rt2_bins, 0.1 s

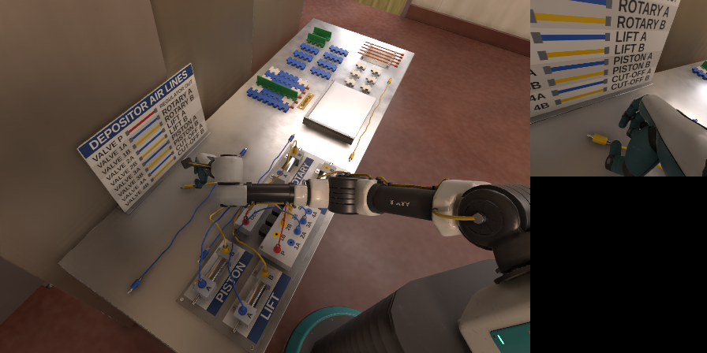R 475 -652 896, 42 -3 -91, -6 -100 0, 12, tips 18 28 106, 17 66 108, 6 43 74, -10 40 66, -22 39 59. Base. Camera 456 -78 1688, -21 -55 -81, -96 26 7

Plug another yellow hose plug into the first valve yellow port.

0 128 128 127 128 128 128 224 128 128 128 128 128 128 128 128 128 128 128 128 128 128 128 128 128 128
